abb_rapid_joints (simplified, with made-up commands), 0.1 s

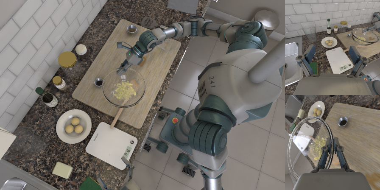R joints 47 25 -57 109 -127 61 36, 488 64 140, 34 69 -64, 59 -69 -42, 8. L joints -39 24 75 134 -72 66 -40, 265 472 280, 92 -32 -24, -33 -94 -1, 96. Torso joints 478. Camera 173 451 1075, 15 -33 -93, -87 -49 3
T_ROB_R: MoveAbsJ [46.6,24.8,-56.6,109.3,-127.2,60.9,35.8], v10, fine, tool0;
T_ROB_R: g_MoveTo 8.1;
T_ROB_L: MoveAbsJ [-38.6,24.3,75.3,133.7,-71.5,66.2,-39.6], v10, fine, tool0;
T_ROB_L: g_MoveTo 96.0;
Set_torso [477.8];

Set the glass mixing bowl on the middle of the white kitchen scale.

T_ROB_R: MoveAbsJ [47.8,17.8,-58.6,105.8,-129.3,61.4,37.3], v400, fine, tool0;
T_ROB_R: g_MoveTo 0.0;
T_ROB_L: MoveAbsJ [-38.6,24.2,75.3,133.8,-71.5,66.2,-39.6], v10, fine, tool0;
